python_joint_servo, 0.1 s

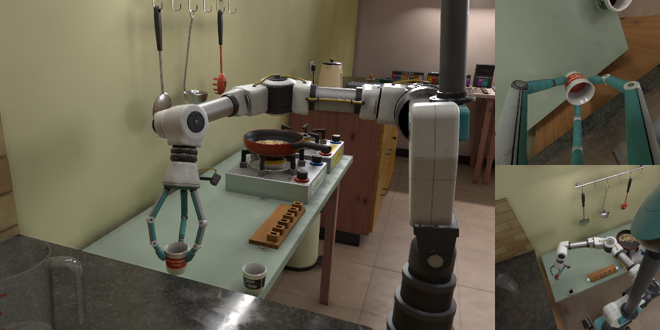R joints 99 1 -97 67 -73 68 136, 545 261 869, -6 35 -94, -27 90 35, 46, tips 0 -29 199, 26 15 199, -25 15 199. Torso joints 263. Camera 141 1017 1357, 29 -90 -31, -95 -31 1
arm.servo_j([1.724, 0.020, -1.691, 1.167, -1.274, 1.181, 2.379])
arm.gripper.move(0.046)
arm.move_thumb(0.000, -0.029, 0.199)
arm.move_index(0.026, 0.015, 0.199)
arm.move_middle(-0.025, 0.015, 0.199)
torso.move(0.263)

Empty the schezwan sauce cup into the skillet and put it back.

arm.servo_j([1.762, 0.155, -1.673, 1.300, -1.283, 1.243, 2.186])
arm.gripper.move(0.031)
arm.move_thumb(0.000, -0.019, 0.196)
arm.move_index(0.013, 0.008, 0.196)
arm.move_middle(-0.012, 0.007, 0.196)
